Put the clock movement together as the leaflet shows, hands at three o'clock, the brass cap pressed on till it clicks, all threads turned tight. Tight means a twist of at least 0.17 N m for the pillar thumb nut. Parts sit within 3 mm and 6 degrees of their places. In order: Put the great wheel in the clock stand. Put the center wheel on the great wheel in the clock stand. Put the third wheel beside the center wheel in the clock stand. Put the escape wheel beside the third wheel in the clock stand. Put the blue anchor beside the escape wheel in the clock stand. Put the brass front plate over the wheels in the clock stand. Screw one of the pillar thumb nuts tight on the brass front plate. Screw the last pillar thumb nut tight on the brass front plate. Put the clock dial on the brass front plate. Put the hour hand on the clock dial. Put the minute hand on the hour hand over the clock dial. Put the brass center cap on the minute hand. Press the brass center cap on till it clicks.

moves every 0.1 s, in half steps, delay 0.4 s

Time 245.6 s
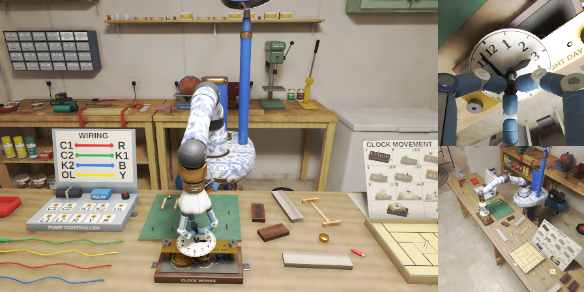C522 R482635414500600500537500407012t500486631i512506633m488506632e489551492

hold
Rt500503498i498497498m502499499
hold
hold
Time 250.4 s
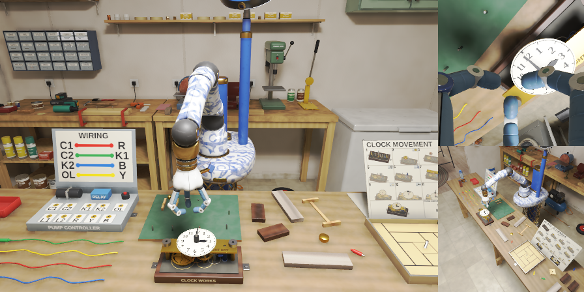C522 R475626431500600499518499402027t500479633i518511633m481510633e488535504

R455502605502534499500
R455504605503534500500
R454510604503534500500
R455518603503534500500
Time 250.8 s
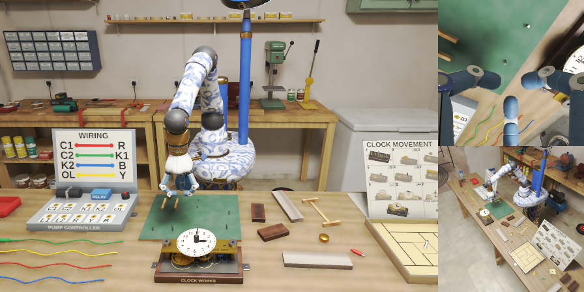C522 R466625454500600499496499400027t500479633i518511633m481510633e487522520

R455530603503532500500
R457542599501530502500
R462562588500526500500
R469574572500524500500
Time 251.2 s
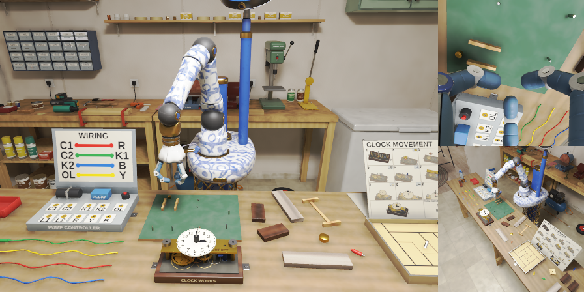C522 R456627479501600499469499405027t500479633i518511633m481510633e485514536

R480578549503518500500
R489568529503512500500
R494552512501508502500
R498534504
